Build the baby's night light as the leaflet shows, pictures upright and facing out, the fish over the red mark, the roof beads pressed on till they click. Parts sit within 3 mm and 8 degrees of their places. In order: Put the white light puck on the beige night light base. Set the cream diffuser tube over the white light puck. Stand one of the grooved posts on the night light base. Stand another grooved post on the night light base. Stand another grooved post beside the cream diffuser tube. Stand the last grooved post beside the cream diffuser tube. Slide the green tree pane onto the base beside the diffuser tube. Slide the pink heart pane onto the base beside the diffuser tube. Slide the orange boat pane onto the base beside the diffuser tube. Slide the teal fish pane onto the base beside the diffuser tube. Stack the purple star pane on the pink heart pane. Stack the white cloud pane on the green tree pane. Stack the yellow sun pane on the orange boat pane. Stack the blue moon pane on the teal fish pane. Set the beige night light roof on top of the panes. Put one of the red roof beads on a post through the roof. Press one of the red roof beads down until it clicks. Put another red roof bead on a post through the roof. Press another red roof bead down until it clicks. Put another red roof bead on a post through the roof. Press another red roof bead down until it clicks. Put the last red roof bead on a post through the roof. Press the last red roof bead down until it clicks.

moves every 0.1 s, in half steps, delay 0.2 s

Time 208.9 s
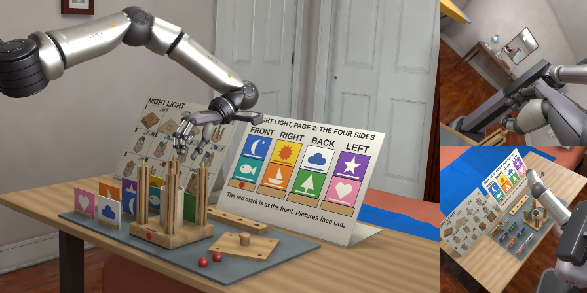C511 R485572578466591476424458450021t513522604i520556605m505556605r492534555e452504600

B454493462
B466495471
B481497483
hold
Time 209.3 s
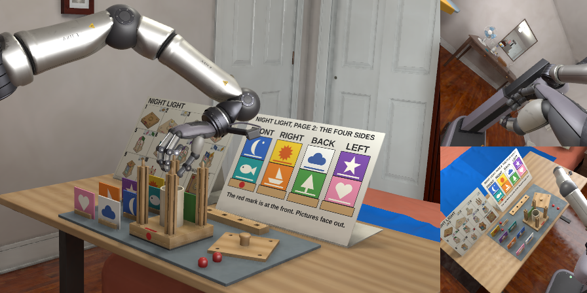C511 R479571544464591480419459459021t513522604i520556605m505556605r492534555e450504570

hold
hold
hold
hold
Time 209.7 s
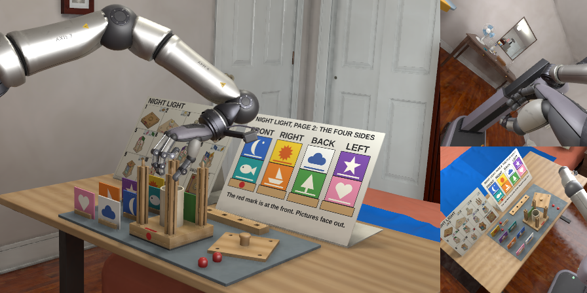C511 R479572542464591480418458460021t513522604i520556605m505556605r492534555e449505567

hold
hold
hold
hold
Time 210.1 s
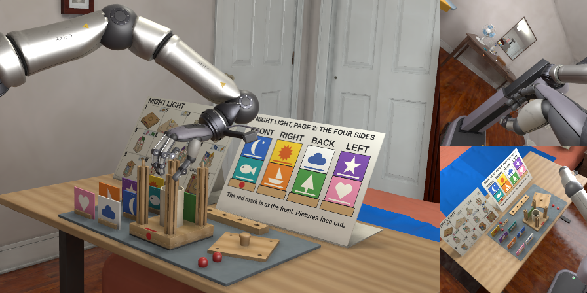C511 R479572542464591480418458460021t513522604i520556605m505556605r492534555e449505567

R493500507502494500500
R483504520506482501500e489480507
R472510541512464502500e476462511
R461512563518446500500e464442513
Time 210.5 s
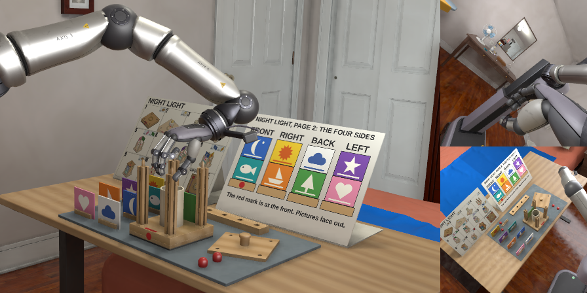C511 R479572542464591480419458459021t513522604i520556605m505556605r492534555e449505567

R450512584524424499500e449426515
R441506605531404496500e436412513
R434500624535386493500e422404509
R429490638540374491500e413402502
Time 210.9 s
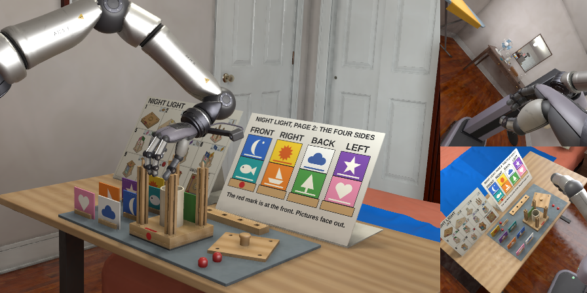C511 R473574553470593479437464431021t513522604i520556605m505556605r492534555e444497570

R422482645542368488500e406406495
R418476640540368487500e405414487
R416472628536378487500e410428482
R419474606530394490500e422442481
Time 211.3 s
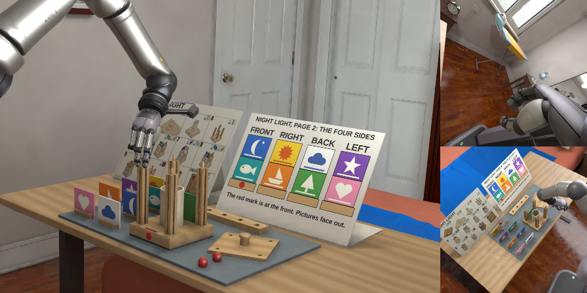C511 R460573578491599487507488401021t513522604i520556605m505556605r492534555e426477570

R431478579521418493500e438458481
R451486550515446496500
R472492524508472497500
hold
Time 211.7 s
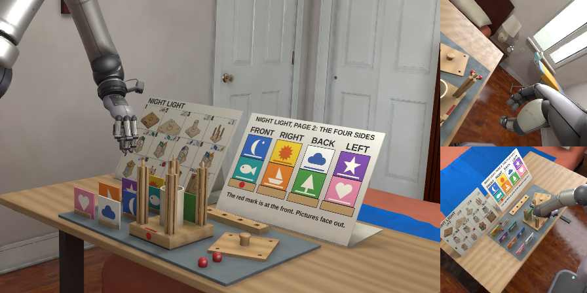C511 R449569593500600499556499417021t513522604i520556605m505556605r492534555e415470567

R495498503500496500500
hold
hold
hold
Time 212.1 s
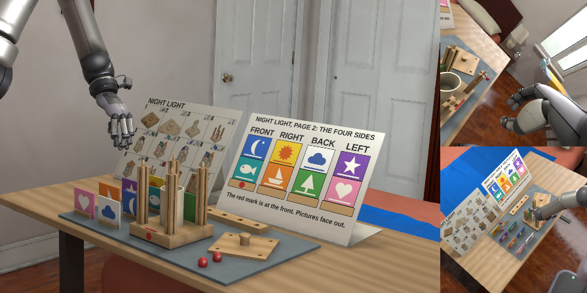C511 R447569594500600500560500420021t513522604i520556605m505556605r492534555e414469567

R498476498
R500450498
R500410500e484468443
R498378500e480462429
R496360499e474462422
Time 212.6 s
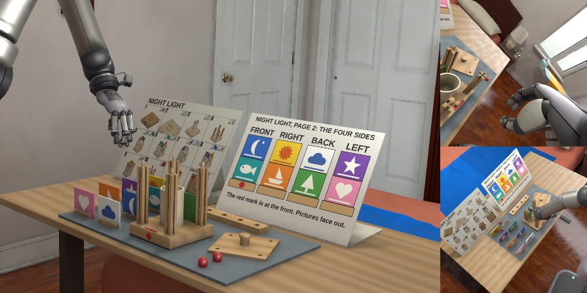C511 R447566594500600500560500420021t513522604i520556605m505556605r492534555e413467565

R496358499e471468429
R496382499e475478446
R498412500e483486463
R498448500
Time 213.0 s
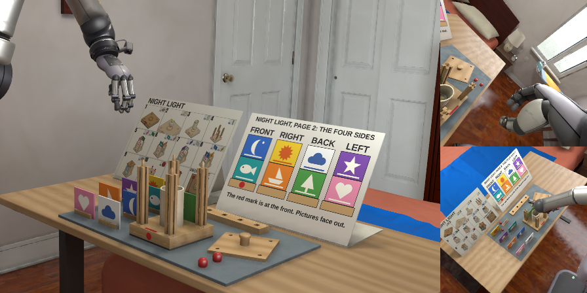C511 R447543594500600500560500420021t513522604i520556605m505556605r492534555e408461551

hold
hold
hold
hold
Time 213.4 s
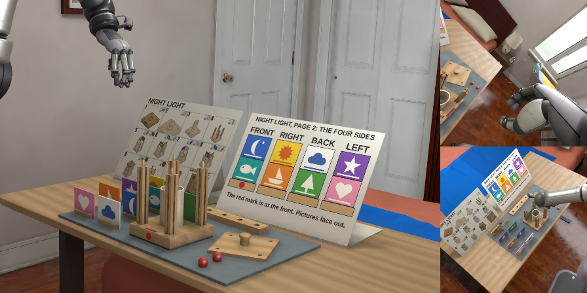C511 R447534594500600500560500420021t513522604i520556605m505556605r492534555e407460548

hold
hold
R500500502
hold
R500500502
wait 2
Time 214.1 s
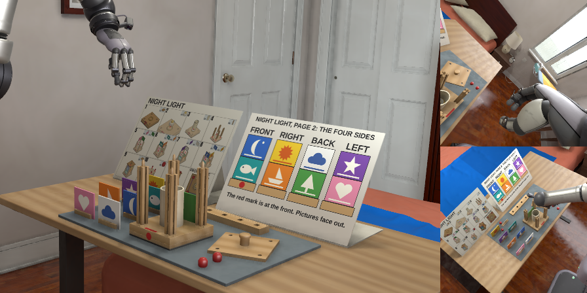C511 R448534594500600500560500420021t513522604i520556605m505556605r492534555e407460549

R498502502
R501506506498494500500
R506518517492484497500e516508516
R512534530489472494500e528516530
R518554545483458494500e540526544
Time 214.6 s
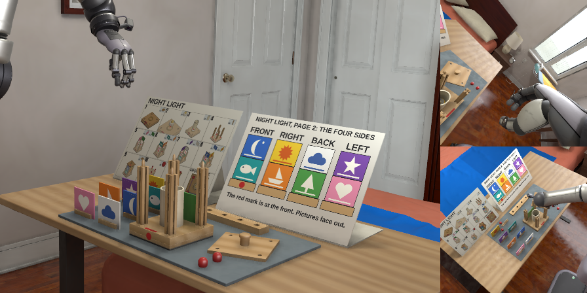C511 R448535595500600499562499422021t513522604i520556605m505556605r492534555e408460550

R520572561478444495500e551536557
R516590577476432495500e559548569
R508608592478420497500e566560576
R494624602482410502500e570574578
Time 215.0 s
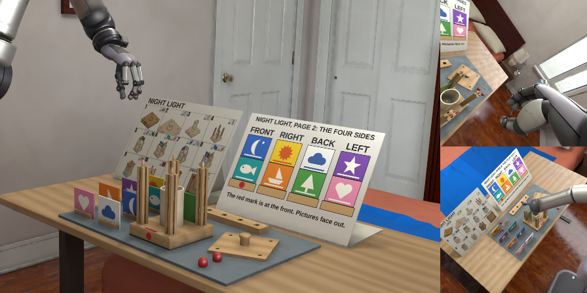C511 R451546603505599488581489443021t513522604i520556605m505556605r492534555e415465559

R477640610485404506500e572588577
R454648613488402511500e571602574
R434652612494402513500e567612568
R415648607500404518500e563618559
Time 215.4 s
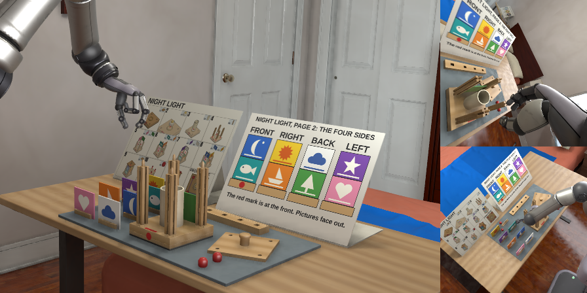C511 R449567620511598482599487492021t513522604i520556605m505556605r492534555e427479572

R402640596505408519500e556622548
R396626583511416522500e550620535
R396608568513428520500e541616526
R402588555516438518500e532604517
